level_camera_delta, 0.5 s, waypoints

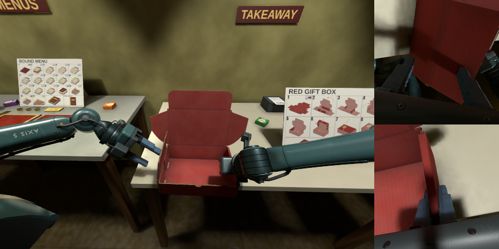R 158 415 328, 2 82 57, 100 0 -4, 9. L -120 342 317, 74 67 -1, 67 -74 -3, 67. Base. Head 17 34. Camera 453, 0 56 83, 100 0 0

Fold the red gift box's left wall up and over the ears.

R499500500500500500496 L538518499500499500494 B500500500
